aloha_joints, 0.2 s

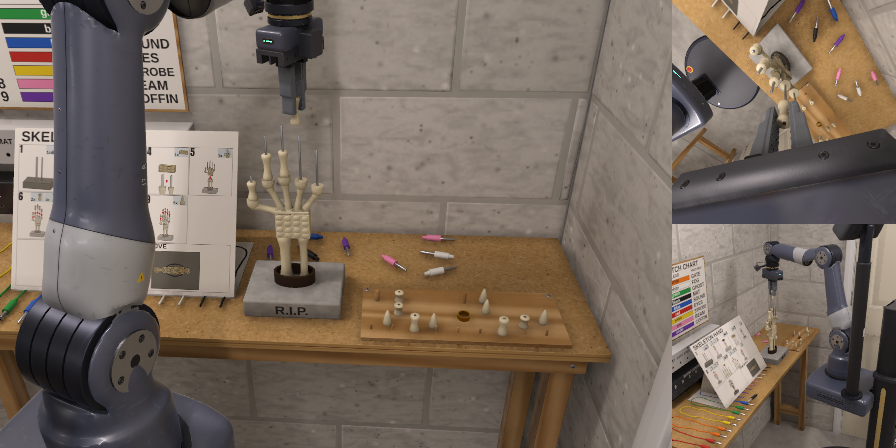R joints 7 23 62 0 95 -86, 509 -58 364, 0 0 -100, 98 -20 0, 15. Torso joints 508. Base. Camera -329 -404 674, 82 28 -50, 31 -95 -1
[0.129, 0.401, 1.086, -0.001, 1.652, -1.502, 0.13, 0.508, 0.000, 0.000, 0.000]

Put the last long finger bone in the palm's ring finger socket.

[0.137, 0.399, 1.108, 0.002, 1.629, -1.510, 0.00, 0.508, 0.000, 0.000, 0.000]
